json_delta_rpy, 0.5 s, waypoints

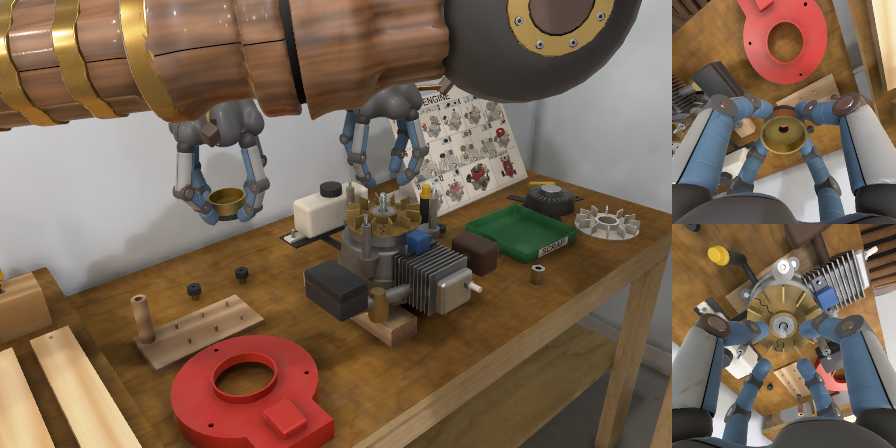R 616 -3 1004, 0 0 -100, -41 91 0, 60, tips 0 -40 178, 40 0 179, 0 40 179, -41 0 179. L 576 295 1028, 0 0 -100, -42 91 0, 45, tips 0 32 177, 33 0 177, 0 -32 177, -32 0 177. Base. Camera -173 508 1373, 79 -41 -45, -48 -88 -4

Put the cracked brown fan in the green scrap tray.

{"right": {"position": {"x": 0.1, "y": -1.8, "z": -68.5}, "thumb": {"thumb_x": 0.0, "thumb_y": 0.7, "thumb_z": 0.0}, "index": {"index_x": -0.2, "index_y": -0.1, "index_z": 0.0}, "middle": {"middle_x": 0.0, "middle_y": -0.7, "middle_z": -0.1}, "ring": {"ring_x": 1.5, "ring_y": 0.0, "ring_z": 0.0}}, "left": {"position": {"x": 0.5, "y": -0.4, "z": 0.4}, "grip": 0.16, "thumb": {"thumb_x": 0.0, "thumb_y": -23.3, "thumb_z": -12.4}, "index": {"index_x": -34.0, "index_y": 1.0, "index_z": -20.0}, "middle": {"middle_x": 0.0, "middle_y": 34.0, "middle_z": -19.0}, "ring": {"ring_x": 32.6, "ring_y": 1.4, "ring_z": -18.5}}, "base": {"forward": 0.2, "left": -0.1, "turn_left": 0.0}}
